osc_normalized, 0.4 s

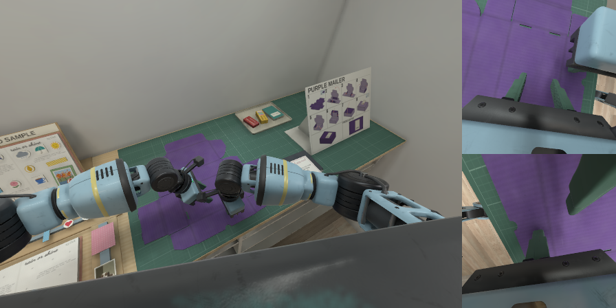R 390 -51 19, 1 1 -100, 95 32 1, 0. L 451 25 54, 15 -48 -86, -95 -31 0, 50. Base. Camera 107 -12 630, 66 -11 -74, -16 -99 0

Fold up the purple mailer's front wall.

[-0.003, 0.004, -0.051, -0.001, 0.013, -0.005, 0.99, 0.000, 0.000, 0.000, 0.000, 0.000, 0.000, 0.10, 0.000, 0.000, 0.000]
